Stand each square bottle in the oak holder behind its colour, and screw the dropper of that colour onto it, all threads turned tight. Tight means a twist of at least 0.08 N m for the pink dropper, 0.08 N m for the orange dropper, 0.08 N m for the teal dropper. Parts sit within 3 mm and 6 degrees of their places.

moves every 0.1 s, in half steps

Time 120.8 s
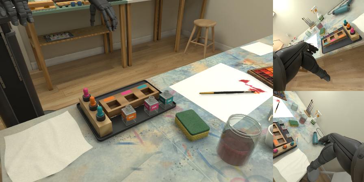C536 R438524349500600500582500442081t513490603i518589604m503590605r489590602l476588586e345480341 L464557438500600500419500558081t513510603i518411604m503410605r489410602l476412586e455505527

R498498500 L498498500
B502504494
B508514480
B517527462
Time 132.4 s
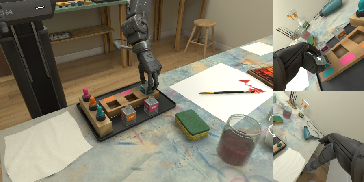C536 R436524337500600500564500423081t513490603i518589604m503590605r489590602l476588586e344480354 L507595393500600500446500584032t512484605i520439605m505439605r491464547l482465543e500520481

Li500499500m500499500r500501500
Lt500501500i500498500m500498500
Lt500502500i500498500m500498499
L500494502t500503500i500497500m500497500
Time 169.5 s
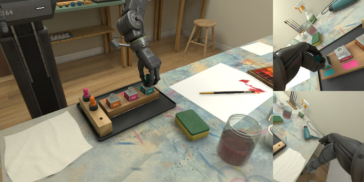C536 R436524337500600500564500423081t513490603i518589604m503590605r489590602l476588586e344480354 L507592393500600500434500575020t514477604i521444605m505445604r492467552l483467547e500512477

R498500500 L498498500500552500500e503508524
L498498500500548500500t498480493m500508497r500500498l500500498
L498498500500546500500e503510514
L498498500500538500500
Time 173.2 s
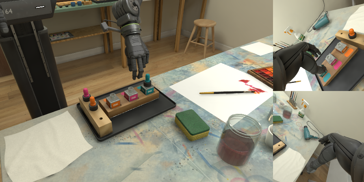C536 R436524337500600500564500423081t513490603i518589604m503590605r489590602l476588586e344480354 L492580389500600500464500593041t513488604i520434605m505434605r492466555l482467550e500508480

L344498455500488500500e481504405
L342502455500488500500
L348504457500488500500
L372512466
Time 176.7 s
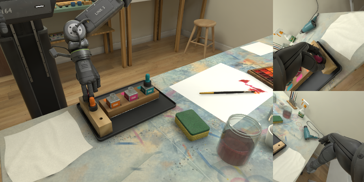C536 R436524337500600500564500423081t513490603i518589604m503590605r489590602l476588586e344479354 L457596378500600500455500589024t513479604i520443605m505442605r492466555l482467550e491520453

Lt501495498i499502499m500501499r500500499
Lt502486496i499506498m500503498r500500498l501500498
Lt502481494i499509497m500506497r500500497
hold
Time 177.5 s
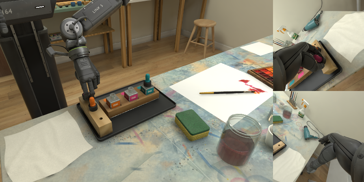C536 R436524337500600500564500423081t513490603i518589604m503590605r489590602l476588586e344480354 L457593378500600500445500583020t512477604i520443605m505445605r492467551l483467546e490519451

L498434502500420500500t502486496r500500498e455420436
L502430502500414500500t502484495i499510497m500506498r500500498l500499498e445400435
L520432505500410498500t502482494i499511497m500507497r500499498e443400445
L547438510500410498500t502481494i499512497e448404462
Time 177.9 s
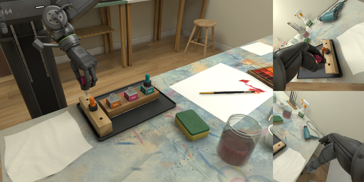C536 R436524337500600500564500423081t513490603i518589604m503590605r489590602l476588586e344480354 L457584378499600500417499556019t513477604i520444605m505445605r492467549l482467544e483505441

L585454514502410498500l500499499e465424484
L617470518500410500500i498512496r500499499e482446499
L639484523500410500500e494470504
L643492525500412500500e498486502
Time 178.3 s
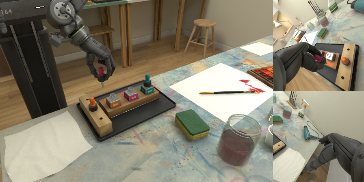C536 R436524337500600500564500423081t513490603i518589604m503590605r489590602l476588586e344480354 L474577381499600500400499502019t512476604i520444605m505446604r492465547l482466543e479495440

L621496522500426498500e498498498
L591498516500444498500t503481494r499499499l500499500e496504494
L559498511500464498500e496504494
L538498508500478498500t503484495i498510497m500505498e496504494
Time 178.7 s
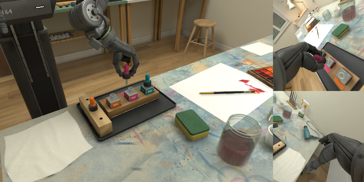C536 R436524337500600500564500423081t513490603i518589604m503590605r489590602l476588586e344480354 L490577383500600500405500467019t512476604i520444605m505446604r491464547l482465543e479494440

L522500505500488500500t503487497i499508498m500504499r500499500e496504492
L510502504500494500500e498506494
hold
hold
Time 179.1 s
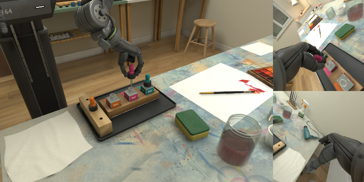C536 R436524337500600500564500423081t513490603i518589604m503590605r489590602l476588586e344480354 L493577384500600500407500462020t513477604i521444605m505445605r491464547l482465543e479494440

hold
L496504506
L494510508
L494520508
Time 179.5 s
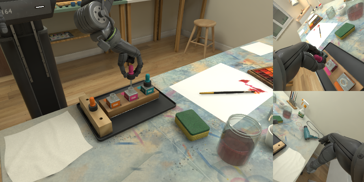C536 R436524337500600500564500423081t513490603i518589604m503590605r489590602l476588586e344480354 L493578384500600500407500462020t513477604i521444605m505445605r491464547l482465543e479494440

L498530506
L500542504
L500550502
L498550502
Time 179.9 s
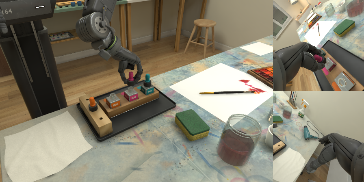C536 R436524337500600500564500423081t513490603i518589604m503590605r489590602l476588586e344480354 L493585384500600500407500462020t513477604i521444605m505445605r491464547l482465543e479498439

L498542502
L498528502
L498518502500508500500
L500506502500546500500e509486514
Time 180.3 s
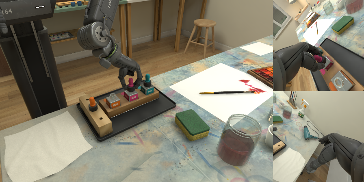C536 R436524337500600500564500423081t513490603i518589604m503590605r489590602l476588586e344480354 L493590384500600500407500463020t513477605i521444605m505445605r491464547l482465543e479502437

L502502504500592500500e530474543
L502502504500628500500t501485495i498510497e562490583
L502502504500642502500t501482494i498511497m499505498e588528620
L500502502498648502500t502480493i498512496m499506497e593560640
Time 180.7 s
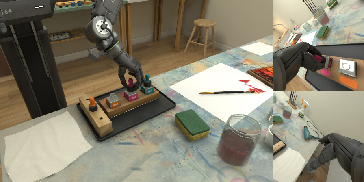C536 R435524337500600500564500423081t513490603i518589604m503590605r489590602l476588586e344480354 L493590384499600501405499530019t513476604i520444605m505446605r491464547l482465543e487500448

L502502502498648502500t502481493e583578650
L504500502498650500500m500506498
L504502502498646498500e537540598
L502500502496630498500
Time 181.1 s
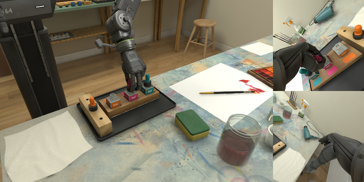C536 R436524337500600500564500423081t513490603i518589604m503590605r489590602l476588586e344479354 L493590384499600502457498590019t512475604i520443605m504445605r491464547l482465543e498509468

L502500500496608500500
L504500500496590500500e500496504
L502500496498584500500e505544512
Re504508500 L502500496498590500500e507592520
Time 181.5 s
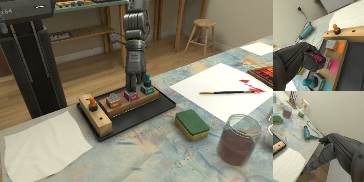C536 R436524337500600500564500423081t513490603i518589604m503590605r489590602l476588586e344480354 L494590384500600501503499600018t513475604i520443605m504446605r491464547l482465543e499509472

L502500498498600502500
L500502500498612502500
L498502500498628504500
L496502498498616504500
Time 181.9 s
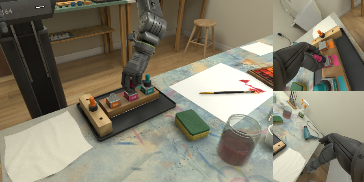C536 R436524337500600500564500423081t513490603i518589604m503590605r489590602l476588586e344480354 L494591383502600501565498576018t513475604i520443605m504446605r491464547l482465543e498524470

L494500500496578504500
L496500502498538504500
Lt501483494i498514496
hold
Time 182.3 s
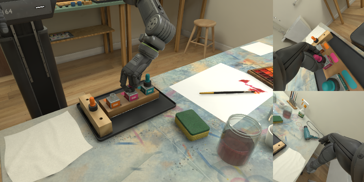C536 R436524337500600500564500423081t513490603i518589604m503590605r489590602l476588586e344480354 L494591383500600500582500557018t513475604i520443605m504446605r491464547l482465543e495528463

L496500502
Lt501487496i498510497m501504499
Lt501495499i499503499m500501499
L498500502500492500500t501500500i500499500m500499500
